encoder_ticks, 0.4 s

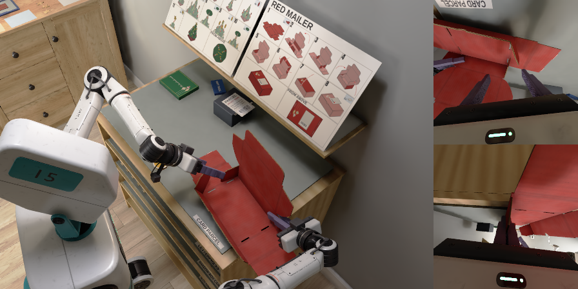R joints 94 19 -125 32 1 81 -98, 621 -84 47, -8 85 -52, -100 -7 4, 2. L joints 121 42 -107 129 -113 73 -65, 499 124 123, 68 -7 -73, -26 91 -33, 90. Torso joints 209. Base. Camera 188 -565 1190, 27 57 -78, 90 -44 -1
3120,2265,622,2414,2062,2967,931,2,3430,2522,835,3511,768,2879,1310,90,209,0,0,2048

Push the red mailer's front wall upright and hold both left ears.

3122,2266,621,2418,2061,2962,931,0,3391,2376,682,3580,449,3010,1371,90,209,0,0,2048
